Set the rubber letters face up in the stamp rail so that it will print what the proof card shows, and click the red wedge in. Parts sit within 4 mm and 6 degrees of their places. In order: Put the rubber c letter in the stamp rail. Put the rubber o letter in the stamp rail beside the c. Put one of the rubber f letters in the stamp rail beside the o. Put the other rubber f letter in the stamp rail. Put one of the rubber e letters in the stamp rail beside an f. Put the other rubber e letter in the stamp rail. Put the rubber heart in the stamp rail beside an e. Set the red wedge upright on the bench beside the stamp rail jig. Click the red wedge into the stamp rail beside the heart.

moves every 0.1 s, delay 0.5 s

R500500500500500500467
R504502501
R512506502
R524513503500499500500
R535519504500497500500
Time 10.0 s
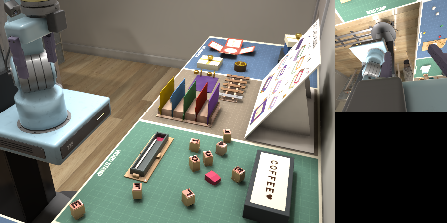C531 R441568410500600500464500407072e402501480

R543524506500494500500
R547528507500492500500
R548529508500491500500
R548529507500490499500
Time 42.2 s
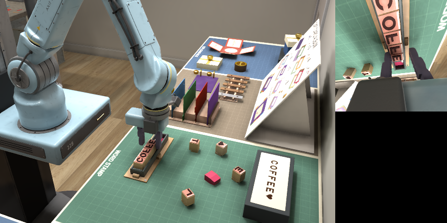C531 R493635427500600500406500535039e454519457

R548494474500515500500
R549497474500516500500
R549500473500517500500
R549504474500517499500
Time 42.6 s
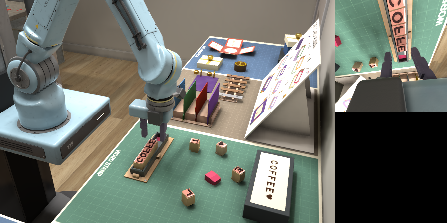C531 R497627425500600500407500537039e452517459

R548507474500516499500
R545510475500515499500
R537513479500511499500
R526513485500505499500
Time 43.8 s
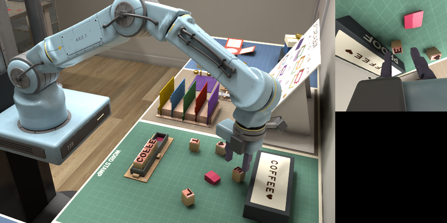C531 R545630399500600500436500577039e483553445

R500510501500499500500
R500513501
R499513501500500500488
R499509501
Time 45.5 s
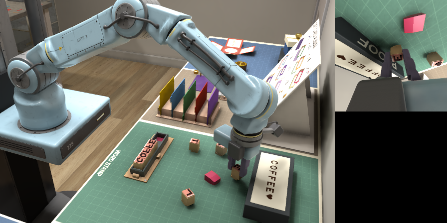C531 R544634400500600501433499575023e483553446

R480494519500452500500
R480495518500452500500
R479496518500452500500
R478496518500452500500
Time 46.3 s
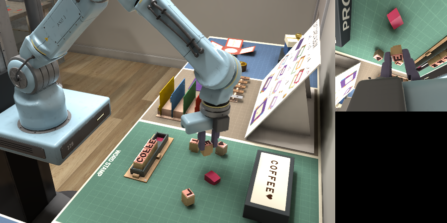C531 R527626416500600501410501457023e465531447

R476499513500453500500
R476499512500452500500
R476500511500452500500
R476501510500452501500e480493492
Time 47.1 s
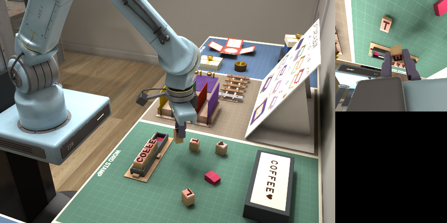C531 R507624430501600500532500405023e446519444

R490512502500491500500
R497507500
hold
hold
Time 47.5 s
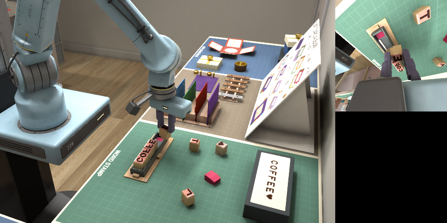C531 R497624434500600500581500441023e438516441

hold
hold
hold
R499503499
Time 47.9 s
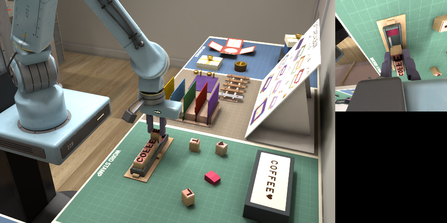C531 R491629436500600500594500465023e437517440

R498506498500500501500
R499509498
R500509499
R499507499
R499504498500500500511
hold
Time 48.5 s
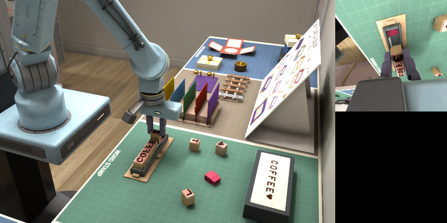C531 R491630436500600500593500464023e437517440

hold
R500500500
R500499500500500500505
R499493501
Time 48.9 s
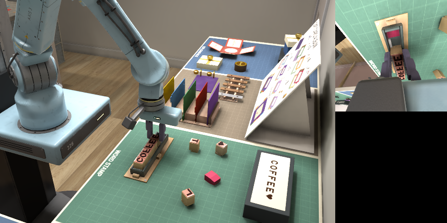C531 R490633435499600500593501464023e439519438

R500486501
R507483500500501500500
R519484499500503500500
R534488498500508500500
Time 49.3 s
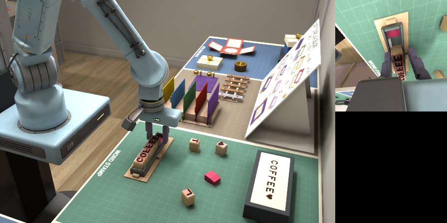C531 R490634435499600500593501464034e440519438

R546492497500512500500
R553497495500515500500
R554501495500516499500
R553504495500516499500
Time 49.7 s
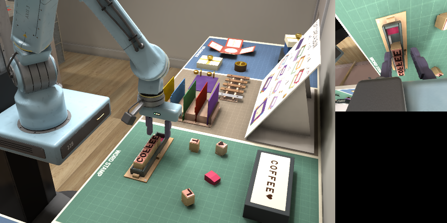C531 R490630435499600500593501464039e437517439

R550507496500514500500
R540510497500510500500
R528512498499506499500
R515509498
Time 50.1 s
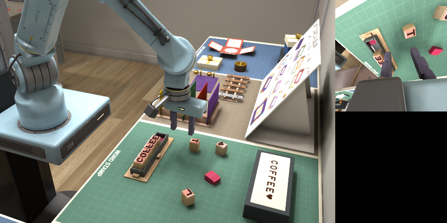C531 R509625433499600501586501449039e447522439

R506505499
R501502499500500500500
hold
hold
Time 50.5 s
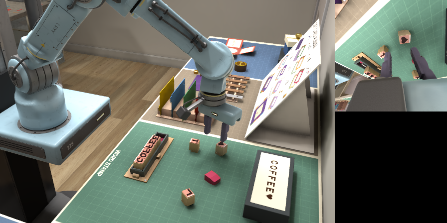C531 R530628431499600501574501433039e462533438

hold
hold
R500506500
R500511500
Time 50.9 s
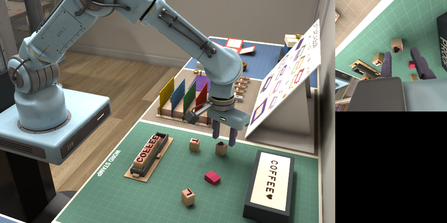C531 R534631431500600500573500431039e465536438

R501515499
R501514499500499500488
R501510499
R501505499500500500461
hold
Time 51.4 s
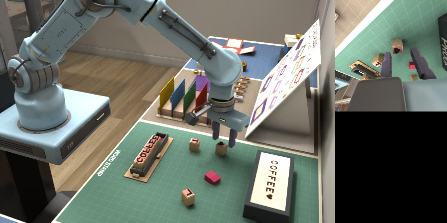C531 R534632431500600500573500431039e465537437

hold
hold
R500499500
R499492501500501500500
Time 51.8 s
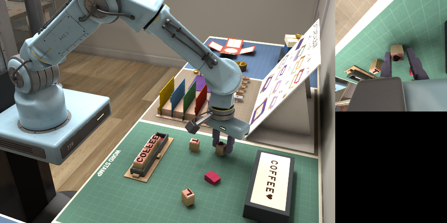C531 R534637430500600500573500432026e468539436

R497485502500505500500
R490479504500520500500
R484478507500535500500
R482482509500544500500
R482489509500549500500
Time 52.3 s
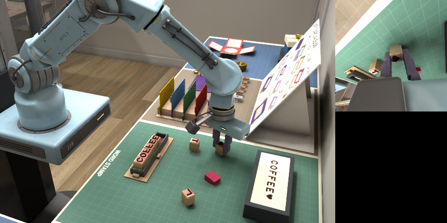C531 R535637430500600500573500432023e468540436

R481494508501550500500
R481495506501550500500
R481496504500550501500
R480497505500550501500e492489516
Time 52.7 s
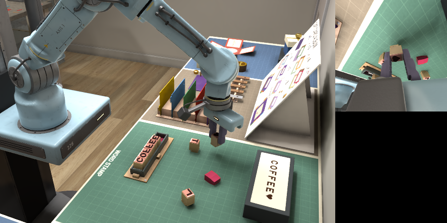C531 R531629432500600500551500414023e463533441

R480498504500550500500
R479500502500550500500
R479501502500550501500
R477502501500551500500
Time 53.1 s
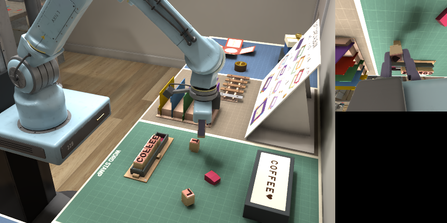C531 R523626435501600500489501401023e459525450

R475504501500550500500
R474505501501547500500
R475508500501537500500
R478511499500525500500
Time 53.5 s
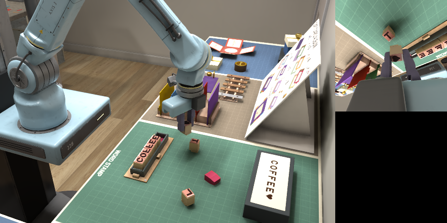C531 R514625437500600500418500442023e456520457

R486510500500513501500
R495506499
R499503499
hold
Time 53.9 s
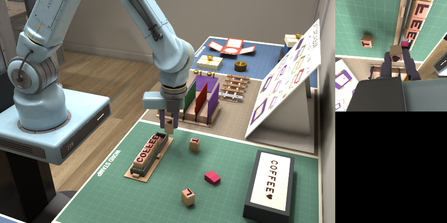C531 R505626437500600500400500504023e453517463

hold
hold
hold
R500503499
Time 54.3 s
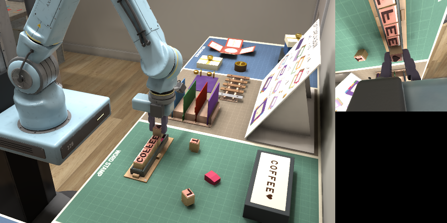C531 R497630437500600501407499536023e453517464

R500507498
R500510498
R500509499
R500507499
R500505499500500500511
hold
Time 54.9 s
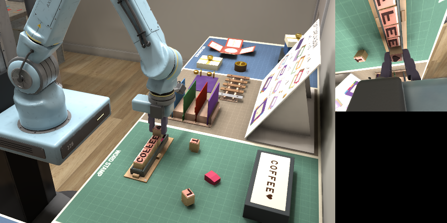C531 R497631437500600501406499535023e453517464

hold
hold
R500499500500500500505
R501493499
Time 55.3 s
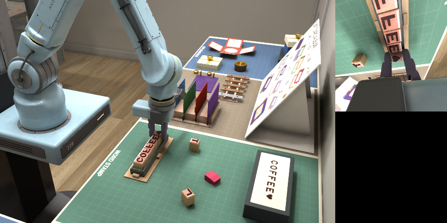C531 R497635436499600501406499535023e455519463

R502487498
R506481496500499500500
R511480491499496500500
R521485482495487501500
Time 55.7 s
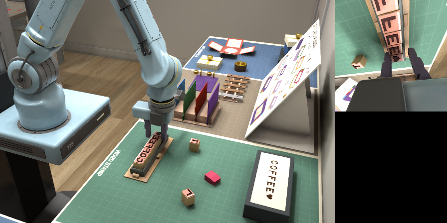C531 R497635436499600501406499535034e456519462

R529492475491477502500
R534499471488469501500
R533502470486465500500
R532505470486464498500
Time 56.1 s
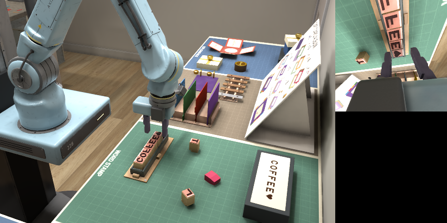C531 R498630435499600501406499535039e453517463

R532507471487464496500
R530509471488466494500
R529512472489469493500
R523513478492478495500
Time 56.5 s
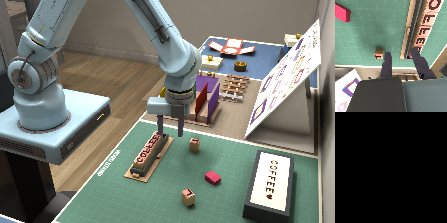C531 R509626426499599489400500505039e458520462

R515513484496488497500
R508510492
R503506496499499499500
hold
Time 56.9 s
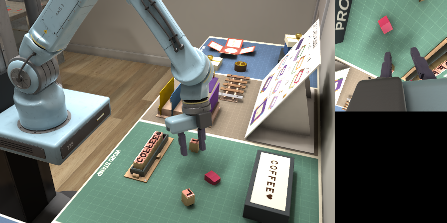C531 R521628414511596475409500459039e463526457

hold
hold
hold
hold
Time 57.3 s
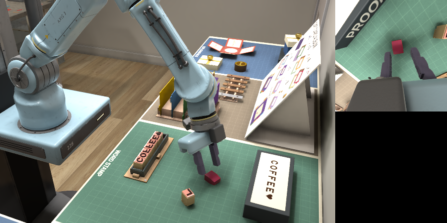C531 R530634405525592471423500436039e466531450

R499505500
R499511499
R499514499
R499512499500500500488
R499508499
R499504499500500500462
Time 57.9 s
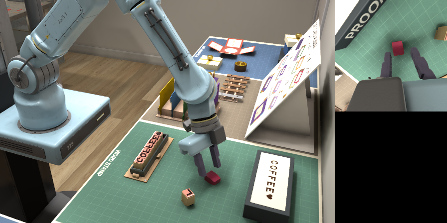C531 R530635405525592470424500436039e467531451

hold
R500501500
hold
R500500500
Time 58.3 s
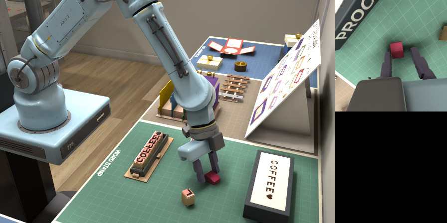C531 R529639405525592470424500436038e469533450

R498494499501501500500
R495488497503502502500
R489487493508507506500
R483490490514512511500
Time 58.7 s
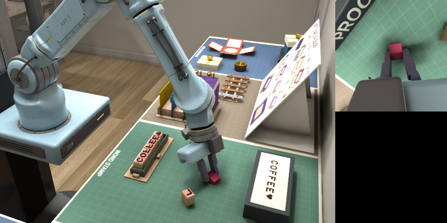C531 R529640405525592470424500436023e469534450

R482492490520515513500e489507467
R483494491523517513500e493513465
R484497490524517512500
R484497491524517511500
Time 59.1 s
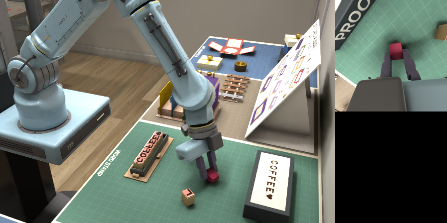C531 R528637404522594473422500438023e467532449

R484498491525517509500
R483498491525517507500
R483499490526517505500
R483499491526517504500
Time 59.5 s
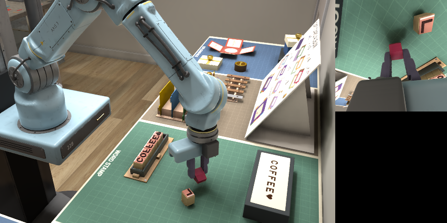C531 R520634400501600499409501458023e463535437

R483500491526517502500
R484500492525517501500
R484500491525517499500
R484501491524516497500
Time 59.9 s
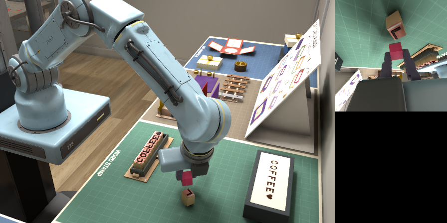C531 R514633397494595531402500479023e461543423

R483501491523515496500
R482502491522515495500
R483505491518512495500
R484507492512508496500
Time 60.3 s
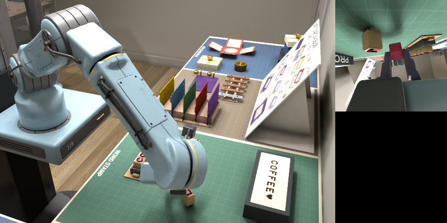C531 R506632392505573568400500508023e454553409

R490507496506504498500
R496505498
hold
R500501500
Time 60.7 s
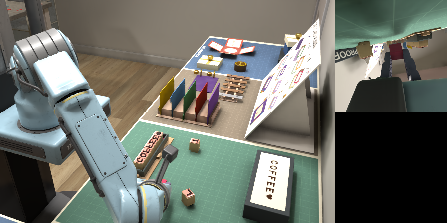C531 R499633388527546584405500530023e444561397

hold
hold
hold
R500502499
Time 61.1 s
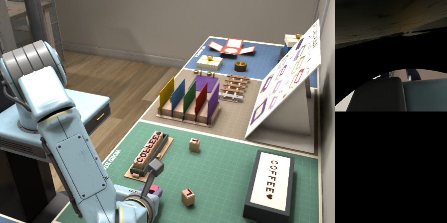C531 R495635387533538586406500535023e438566393

R501503498500501499510
R501503499500501499509
R500501500500500500500
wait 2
R501500500
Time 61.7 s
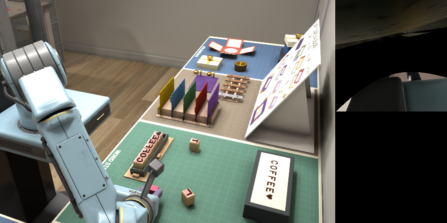C531 R495636387532539586406500535023e439566393

R502500499499500500500
R501500499496500501500
R500500500491500503500
R500499500484500506500
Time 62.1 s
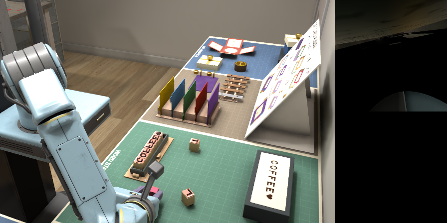C531 R495636386533539586407501536032e438567393

R500499500478500509500
R500499500474500510500
R500499500473500510500
R500499500472500510500
